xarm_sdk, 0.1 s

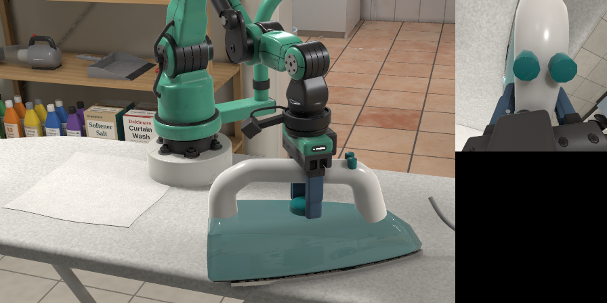R 329 27 968, 0 0 -100, 98 -17 0, 41. Camera 949 -359 1360, -83 38 -41, 43 90 -4
arm.set_servo_cartesian([328.9, 26.6, 968.0, 179.8, 0.0, 80.0])
arm.set_gripper_position(457)

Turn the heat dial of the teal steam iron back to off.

arm.set_servo_cartesian([329.0, 26.7, 967.8, 179.8, 0.0, 80.0])
arm.set_gripper_position(625)
